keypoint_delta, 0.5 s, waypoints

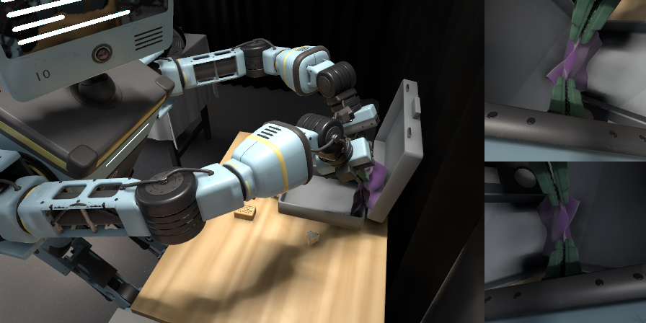R 244 539 581, 58 78 22, 81 -53 -26, 4. L 275 540 653, 36 82 -45, -81 51 29, 3. Base. Camera 667, -4 63 77, 100 7 0

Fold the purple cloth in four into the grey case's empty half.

R446518518495502500503498498 L446516518495503502503499500 B500500500
